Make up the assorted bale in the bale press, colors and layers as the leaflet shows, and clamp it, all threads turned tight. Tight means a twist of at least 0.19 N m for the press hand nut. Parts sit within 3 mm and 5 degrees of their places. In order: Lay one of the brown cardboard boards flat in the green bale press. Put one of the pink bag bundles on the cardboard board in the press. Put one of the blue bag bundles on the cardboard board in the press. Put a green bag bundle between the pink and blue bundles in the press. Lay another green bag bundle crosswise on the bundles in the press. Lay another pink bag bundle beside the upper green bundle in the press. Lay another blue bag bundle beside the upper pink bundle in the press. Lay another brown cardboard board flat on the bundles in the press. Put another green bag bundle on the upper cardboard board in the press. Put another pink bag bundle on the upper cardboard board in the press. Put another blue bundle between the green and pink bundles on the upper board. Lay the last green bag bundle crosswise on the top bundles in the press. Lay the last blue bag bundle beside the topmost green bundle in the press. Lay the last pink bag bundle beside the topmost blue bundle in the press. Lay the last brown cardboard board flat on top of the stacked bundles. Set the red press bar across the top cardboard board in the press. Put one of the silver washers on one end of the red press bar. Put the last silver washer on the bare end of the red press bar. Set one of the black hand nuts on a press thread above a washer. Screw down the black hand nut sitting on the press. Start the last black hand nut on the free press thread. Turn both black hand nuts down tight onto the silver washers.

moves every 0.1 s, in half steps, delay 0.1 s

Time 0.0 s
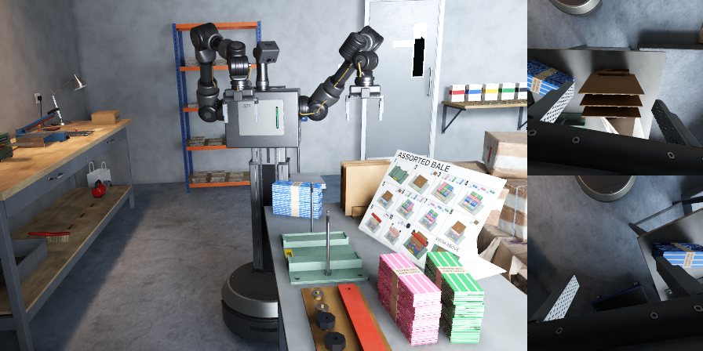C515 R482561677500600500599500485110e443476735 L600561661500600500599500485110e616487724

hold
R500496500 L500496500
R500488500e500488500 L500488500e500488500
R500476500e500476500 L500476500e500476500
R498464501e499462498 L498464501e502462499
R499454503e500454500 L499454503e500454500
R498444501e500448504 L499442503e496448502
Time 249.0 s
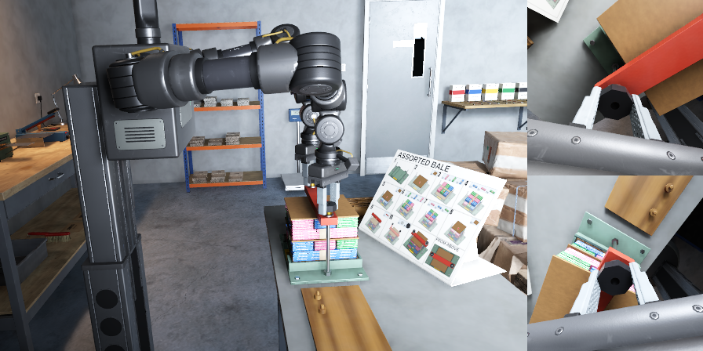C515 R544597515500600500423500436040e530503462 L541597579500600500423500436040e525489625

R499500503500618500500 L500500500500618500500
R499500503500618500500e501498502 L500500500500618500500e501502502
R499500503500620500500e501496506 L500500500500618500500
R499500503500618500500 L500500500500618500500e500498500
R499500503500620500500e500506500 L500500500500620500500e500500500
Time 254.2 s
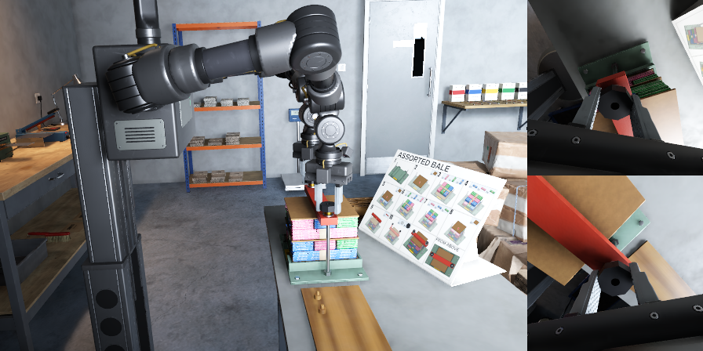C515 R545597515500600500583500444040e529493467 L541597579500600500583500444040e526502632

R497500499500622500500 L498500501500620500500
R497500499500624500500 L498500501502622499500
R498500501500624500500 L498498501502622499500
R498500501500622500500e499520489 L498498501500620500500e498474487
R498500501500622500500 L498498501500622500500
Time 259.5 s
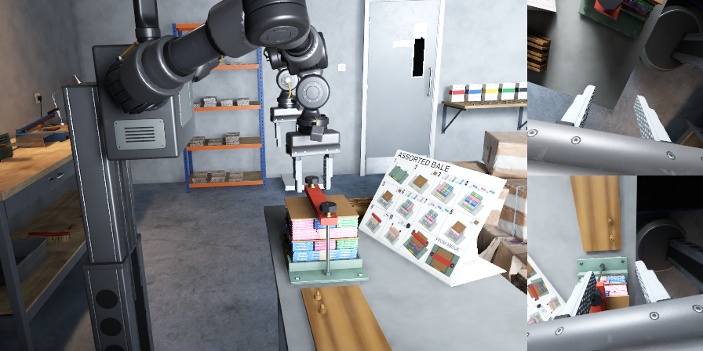C515 R531572484500600500402500478056e510480432 L524572609500600500402500478056e507472659

done
